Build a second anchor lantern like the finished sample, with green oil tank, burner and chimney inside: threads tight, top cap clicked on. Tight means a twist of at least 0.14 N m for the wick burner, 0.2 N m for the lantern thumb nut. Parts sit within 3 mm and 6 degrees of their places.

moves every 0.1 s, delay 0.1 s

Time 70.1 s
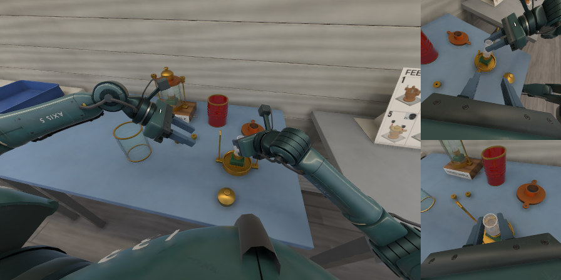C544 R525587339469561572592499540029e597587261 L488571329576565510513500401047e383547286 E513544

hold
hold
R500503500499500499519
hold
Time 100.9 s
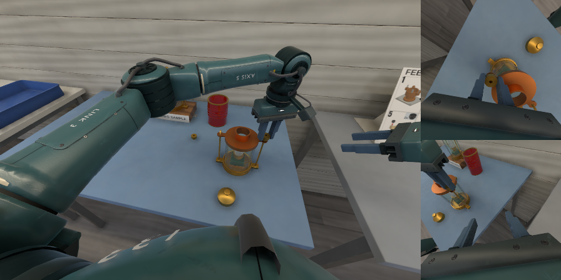C544 R596571321454564561580500560063e633557217 L544578335500600500401500488025e472530316 E513544

L501502500499558500500
L501502500500557500500
L501502500500553500500
L501502500500535500500
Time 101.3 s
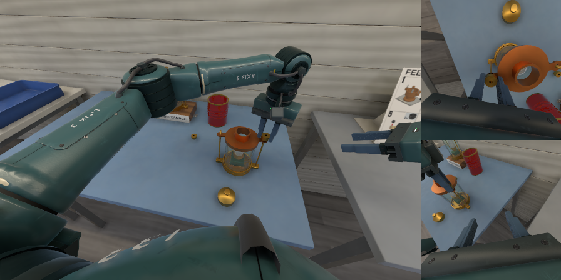C544 R596571321454564561580500560063e633557217 L545578335500600500424500565025e473531316 E513544

hold
hold
hold
L501502500500479500510
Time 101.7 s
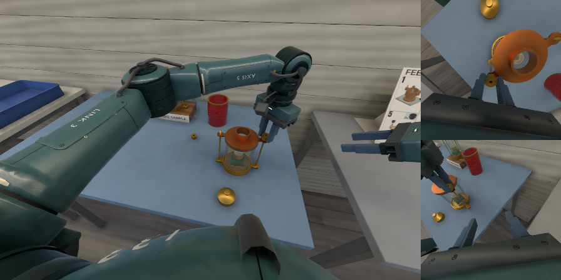C544 R596571321454564561580500560063e633557217 L544578335500600500447500585025e473531316 E513544

L501502500500457500507
L500501500500448500500
L500500500500447500500
L500499500500447500500
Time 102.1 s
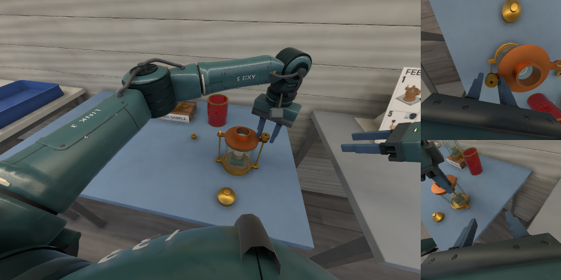C544 R596571321454564561580500560063e633557217 L545578335500600500413500550032e473531316 E513544

L500499500500447500500
L500500500500447500500
L500500500500446500500
L500500500500446500500
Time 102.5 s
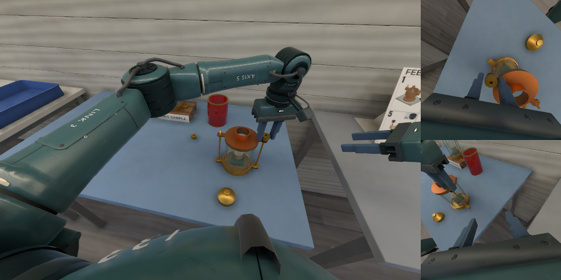C544 R596571321454564561580500560063e633557217 L545578335500600500403500475032e472530316 E513544

L500500500500447500500
L500500500500447500500
L500499500500447500500
L500499500500447500500
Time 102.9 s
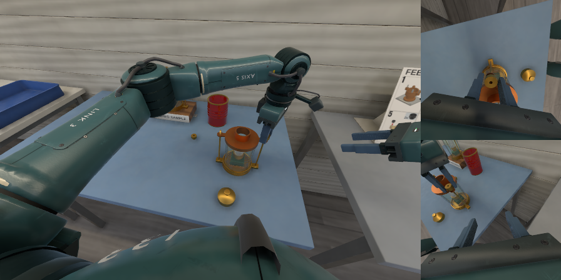C544 R596571321454564561580500560063e633557217 L545578335501600500449500414032e472530316 E513544

L500500500500447501500e499503499
L500500500500446501500
L500500500500446500500
L500499500501447500500
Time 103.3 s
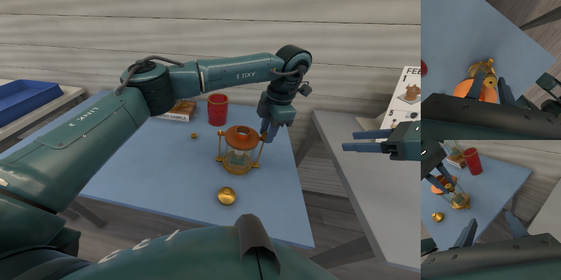C544 R596570321454564561580500560063e633557217 L545577335500600500524500403032e472529316 E513544

L499500500500447500500
L500500500500447500500
L500500501500447500500
L500500500500447501500
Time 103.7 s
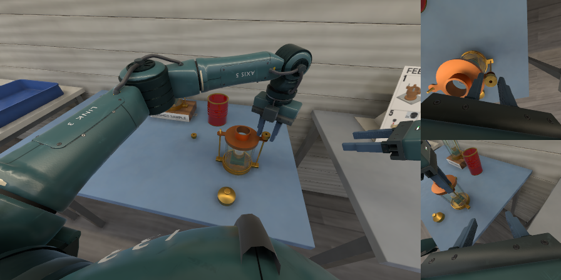C544 R596570321454564561580500560063e633557217 L544577335501600500585499448032e472529316 E513544

L500500500500446501500
L500500500500446500500
L500500500500447500500
L500499500500447500500
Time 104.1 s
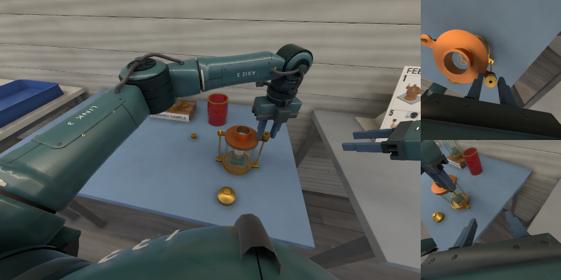C544 R596570321454564561580500560063e633557217 L545577335500600500597500523032e472528316 E513544

L500499500500447500500e501503501
L500500500500447500500
L500501500500454500487
L500501500500490500500
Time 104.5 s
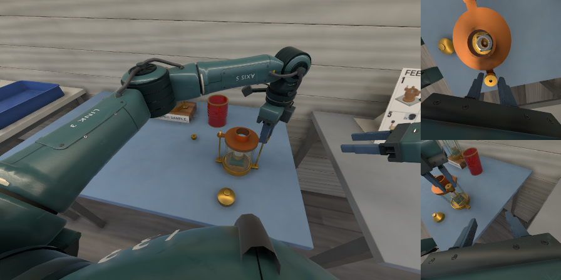C544 R596572321454564561580500560063e633557216 L545579335501600500553499585032e472531316 E513544

L500500500500529500500
L500499500500549500500
L500499500500553500500
L500499500500553500492
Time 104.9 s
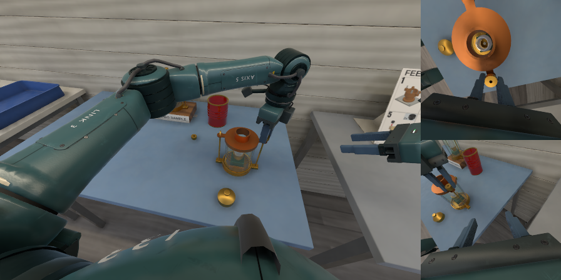C544 R596572321454564561580500560063e633557216 L544579335500600500570500572025e472531316 E513544

L500499500500554500500
L500499500500554500500
L500499500500553500500
L500499500500553500500
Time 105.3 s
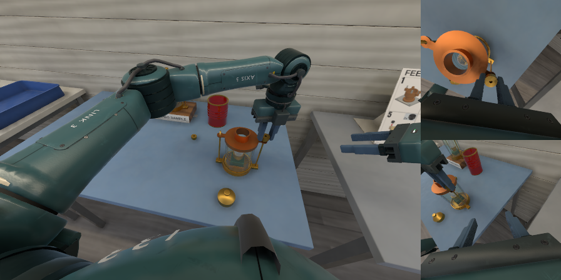C544 R596572321454564561580500560063e633557216 L544579335500600500600500501025e472531316 E513544

L500499500500553500500
L500499500500553500500
L500499500500553500500
L500499500500554500500
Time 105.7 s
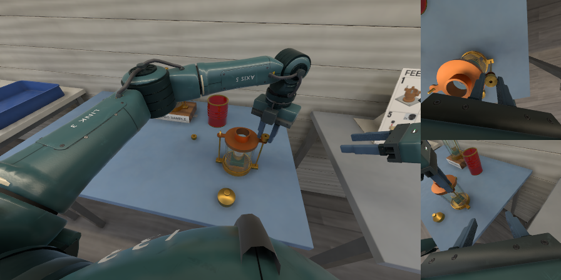C544 R596572321454564561580500560063e633557216 L544579335500600501573500431025e472531316 E513544

L500499500499554500500
L500499500499553500500
L500499500500553500500
L500499500500554499500
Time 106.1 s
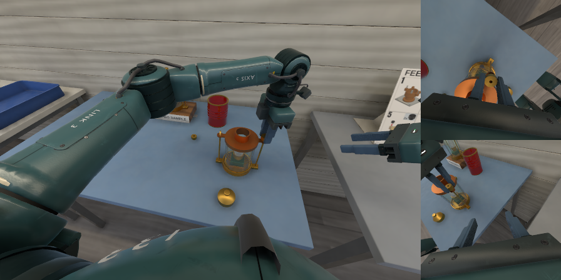C544 R596572321454564561580500560063e632557216 L544579335500600500503500400025e472531316 E513544

L500499500500554499500
L500499500500553500500
L500499500500553500500
L500499500500553500500
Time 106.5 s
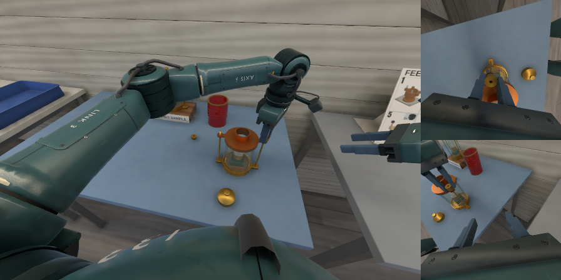C544 R596572321454564561580500560063e632557216 L544579335501600500432501427025e472531316 E513544

L500499500500553500500
L500499500500554500500
L500499500500554500500
L500499500500553500500
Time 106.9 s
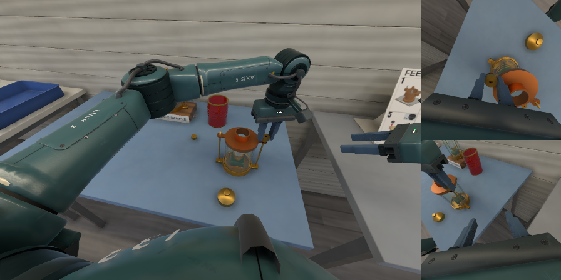C544 R596572321454564561580500560063e632557216 L544579335501600500400501495025e472531316 E513544

L500499500500553500500
L500499500500553500500
L500499500500550500500
L500499500500532500500
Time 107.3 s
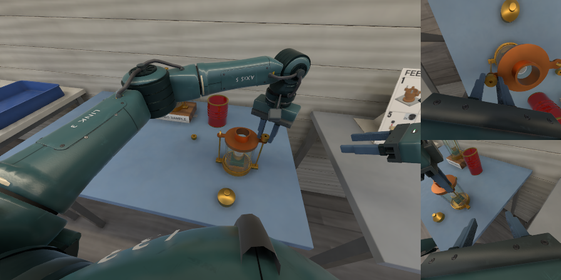C544 R596572321454564561580500560063e632557216 L544579335500600500426500567025e472531316 E513544

hold
L500499500500502500500
hold
hold
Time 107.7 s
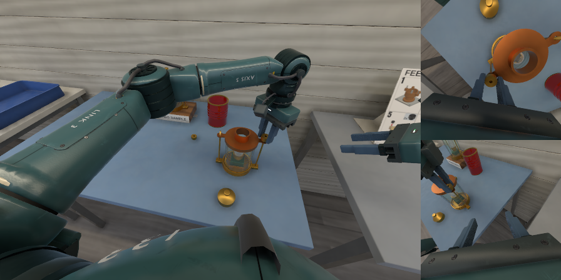C544 R596572321454564561580500560063e632557216 L544579335500600501447500585025e472531316 E513544

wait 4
L500498499
hold
hold
L500498500500478500510
L500498500500457500507
L500498499500448500500
L500501500499447500500
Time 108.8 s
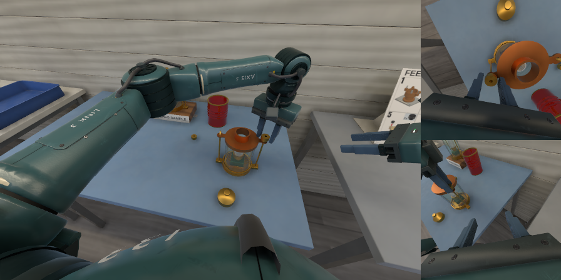C544 R596572321454564561580500560063e633557216 L545578335500600501419500558032e472531316 E513544

L500501500500446500500
L500501500500446500500
L500500500500447500500
L499500500500447500500e499502500
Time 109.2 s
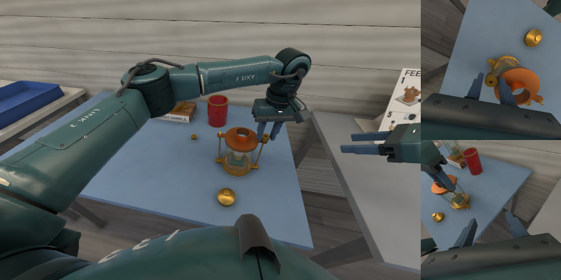C544 R596572321454564561580500560063e633557216 L545579335501600500401501484032e472531316 E513544

L500500500500447500500
L500500500500447500500
L500499500500447500500
L500500500500447500500
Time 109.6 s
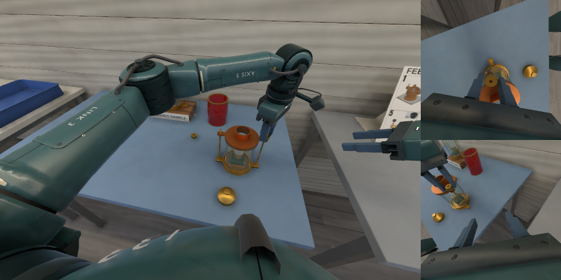C544 R596570321454564561580500560063e633557217 L544577335501600500441501419032e472529316 E513544

L500500500500446500500
L500500500500446500500
L500500500500447500500
L500500500500447500500
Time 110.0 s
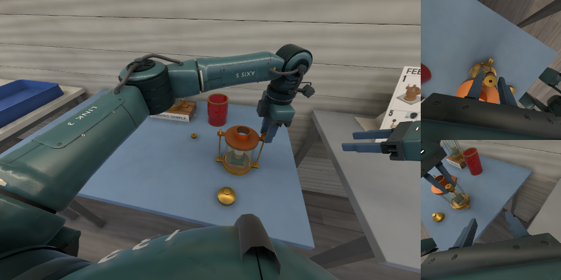C544 R596570321454564561580500560063e633557217 L544577335501600500515500401032e472529316 E513544

L500500500500447500500e502503501
Re499499500 L500500500500447500500
L500501500500447500500
L500501500500447501500
